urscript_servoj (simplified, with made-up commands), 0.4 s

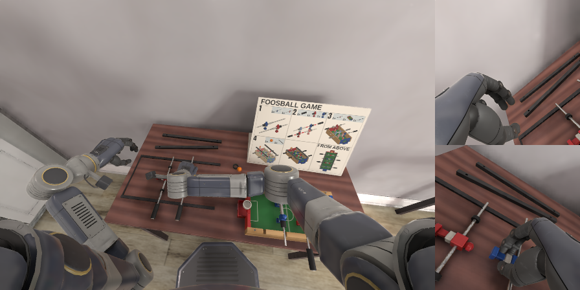R joints -12 48 -85 72 10 -78 104, 428 153 34, 2 17 -99, 99 -13 0, 10, tips 15 36 124, 25 59 125, 7 63 124, -10 40 59, -21 38 54. L joints 50 7 -7 116 50 -85 -47, 440 320 201, 37 -12 -92, -88 27 -39, 29, tips 14 -25 124, 24 -69 126, 7 -68 125, -10 -40 66, -22 -39 60. Torso joints 648. Base. Head 0 53. Camera 108 1 701, 60 0 -80, 0 -100 0
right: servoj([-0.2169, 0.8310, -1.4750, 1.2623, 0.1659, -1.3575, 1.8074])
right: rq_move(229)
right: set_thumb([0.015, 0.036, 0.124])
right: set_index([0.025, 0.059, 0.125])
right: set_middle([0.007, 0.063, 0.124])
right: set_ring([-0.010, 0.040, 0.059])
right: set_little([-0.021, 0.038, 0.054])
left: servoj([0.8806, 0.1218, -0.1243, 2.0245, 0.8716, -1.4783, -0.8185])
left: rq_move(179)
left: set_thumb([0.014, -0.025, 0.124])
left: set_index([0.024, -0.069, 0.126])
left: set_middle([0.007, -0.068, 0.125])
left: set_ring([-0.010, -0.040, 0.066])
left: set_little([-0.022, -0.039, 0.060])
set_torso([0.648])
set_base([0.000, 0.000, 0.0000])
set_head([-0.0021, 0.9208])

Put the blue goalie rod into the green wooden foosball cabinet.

right: servoj([-0.2142, 0.8420, -1.4621, 1.2870, 0.1754, -1.3837, 1.7938])
right: rq_move(255)
right: set_thumb([0.019, 0.068, 0.108])
right: set_index([0.021, 0.041, 0.117])
right: set_middle([0.006, 0.048, 0.118])
right: set_little([-0.020, 0.038, 0.054])
left: rq_move(178)
left: set_thumb([0.015, -0.024, 0.124])
left: set_middle([0.007, -0.067, 0.125])
left: set_little([-0.021, -0.039, 0.060])
set_base([0.000, 0.000, -0.0002])
